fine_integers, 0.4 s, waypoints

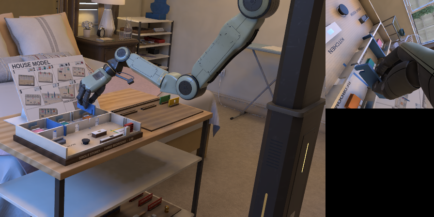R 723 171 116, 44 -2 -90, 6 100 1, 1, tips 20 47 149, 31 67 150, 9 67 150, -13 52 67. Base. Camera -541 1330 658, 57 -77 -30, -78 -61 10
72306,17136,11630,875,26863,-43,90,2028,4688,14872,3100,6716,14952,855,6660,14961,-1343,5202,6720,0,0,0

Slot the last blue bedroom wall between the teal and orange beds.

72190,19962,10726,-387,26882,377,0,2182,6109,14375,2957,6028,14692,774,5878,14583,-1341,5211,6722,19,0,0
